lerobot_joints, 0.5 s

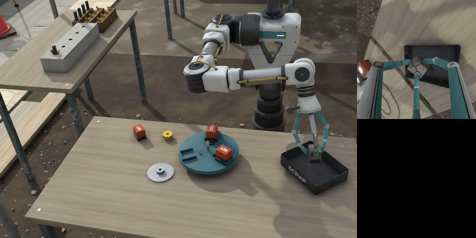R joints 96 8 -81 99 -113 86 80, 526 188 113, 38 21 -90, -90 -13 -41, 40, tips 0 -25 198, 24 14 199, -23 14 199. Torso joints 247. Base. Camera 1722 85 1125, -77 -25 -59, -24 97 -9
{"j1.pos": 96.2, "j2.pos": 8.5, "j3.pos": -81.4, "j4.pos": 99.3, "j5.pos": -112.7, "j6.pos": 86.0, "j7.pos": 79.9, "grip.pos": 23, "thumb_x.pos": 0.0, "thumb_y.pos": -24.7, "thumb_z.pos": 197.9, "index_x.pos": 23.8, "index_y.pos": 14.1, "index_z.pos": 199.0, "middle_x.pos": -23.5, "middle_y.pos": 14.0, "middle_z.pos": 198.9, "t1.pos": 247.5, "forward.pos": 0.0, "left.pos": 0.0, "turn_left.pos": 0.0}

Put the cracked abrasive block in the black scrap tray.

{"j1.pos": 92.1, "j2.pos": 9.0, "j3.pos": -84.6, "j4.pos": 96.8, "j5.pos": -113.0, "j6.pos": 81.3, "j7.pos": 68.5, "grip.pos": 15, "thumb_x.pos": 0.0, "thumb_y.pos": -21.7, "thumb_z.pos": 196.9, "index_x.pos": 9.8, "index_y.pos": 11.1, "index_z.pos": 195.0, "middle_x.pos": -8.8, "middle_y.pos": 8.5, "middle_z.pos": 194.9, "t1.pos": 247.5, "forward.pos": 0.0, "left.pos": -0.1, "turn_left.pos": 0.0}
